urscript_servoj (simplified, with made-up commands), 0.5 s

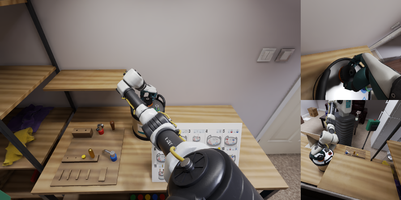R joints 41 36 52 -9 -94 83, 445 -652 217, 0 2 -100, -31 -95 -2, 51, tips 14 11 125, 25 78 125, 6 78 125, -10 43 56, -22 42 51. Torso joints 436. Base. Head -56 38. Camera 42 -77 772, 44 -65 -62, -83 -56 0
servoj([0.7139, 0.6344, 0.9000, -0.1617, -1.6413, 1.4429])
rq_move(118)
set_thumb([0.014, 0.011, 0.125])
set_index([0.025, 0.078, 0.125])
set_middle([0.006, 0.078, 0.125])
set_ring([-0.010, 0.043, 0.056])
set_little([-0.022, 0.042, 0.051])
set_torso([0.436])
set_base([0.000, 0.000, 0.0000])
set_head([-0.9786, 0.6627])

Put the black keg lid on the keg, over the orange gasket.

servoj([0.6745, 0.6450, 0.9538, -0.1362, -1.6257, 1.3874])
rq_move(103)
set_thumb([0.014, 0.007, 0.125])
set_index([0.025, 0.081, 0.125])
set_middle([0.006, 0.082, 0.126])
set_little([-0.021, 0.041, 0.051])
set_base([0.000, 0.000, 0.0003])
